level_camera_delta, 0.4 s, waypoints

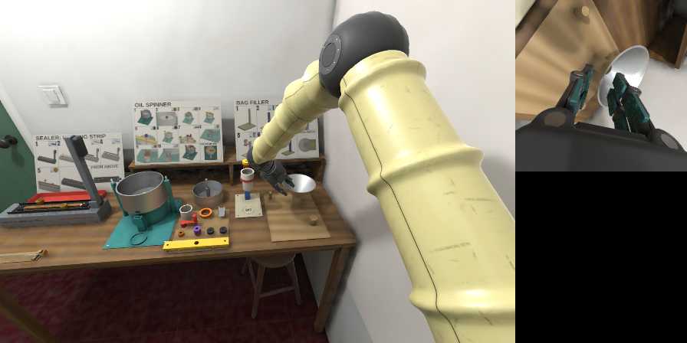R 117 538 752, 49 80 34, 65 -60 47, 35. Camera 666, 0 52 85, 100 0 0

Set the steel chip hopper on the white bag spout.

R517522511501500500498
